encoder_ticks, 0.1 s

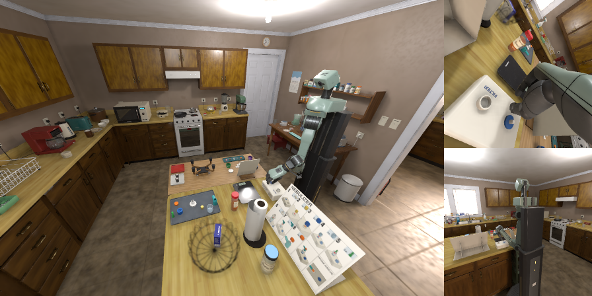R joints -37 -1 134 -38 -105 14, 455 127 1018, 3 -31 -95, 100 -4 4, 10, tips 20 36 148, 21 77 150, 8 53 90, -14 48 80. Torso joints 722. Base. Camera 1090 860 1822, -26 -83 -49, -96 29 1
1625,2041,3573,1613,850,2209,10,20,36,148,21,77,150,8,53,90,-14,48,80,722,0,0,2048

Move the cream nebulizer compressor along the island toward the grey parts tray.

1571,2015,3600,1588,816,2239,10,20,37,148,21,77,150,8,52,90,-14,48,80,722,0,0,2048
